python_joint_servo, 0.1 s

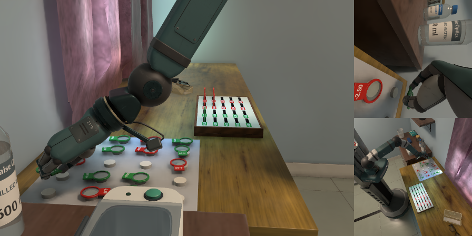R joints -47 73 75 -23 -54, 577 520 63, 67 0 -74, 5 100 5, 8, tips 15 31 124, 15 63 125, 6 44 69. Torso joints 714. Base. Camera 85 833 354, 54 -77 -33, -82 -58 0
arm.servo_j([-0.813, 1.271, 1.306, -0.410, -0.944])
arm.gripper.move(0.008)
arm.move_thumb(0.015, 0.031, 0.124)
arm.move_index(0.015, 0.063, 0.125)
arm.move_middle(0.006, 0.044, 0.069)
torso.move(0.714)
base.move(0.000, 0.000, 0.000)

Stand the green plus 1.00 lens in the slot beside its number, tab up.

arm.servo_j([-0.763, 1.108, 1.516, -0.436, -0.733])
arm.gripper.move(0.000)
arm.move_thumb(0.016, 0.040, 0.121)
arm.move_index(0.016, 0.055, 0.122)
arm.move_middle(0.006, 0.044, 0.067)
